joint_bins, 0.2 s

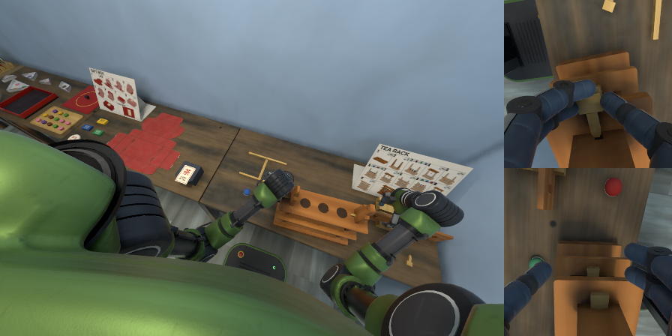R joints 31 4 121 19 -93 141, 455 -425 1040, -5 -14 -99, -98 -20 8, 66, tips 0 -42 145, 12 40 146, -12 41 146. L joints -38 -4 123 -15 -83 -159, 407 0 1007, -2 0 -100, 97 -24 -2, 11, tips 0 20 145, 12 -2 144, -12 -15 147. Torso joints 730. Base. Camera 96 21 1720, 48 17 -86, 33 -94 0

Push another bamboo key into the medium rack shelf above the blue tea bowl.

128 128 128 128 128 128 134 128 128 128 128 128 128 128 128 128 125 130 125 126 129 131 0 128 128 128 128 128 128 128 128 128 128 128 128 128
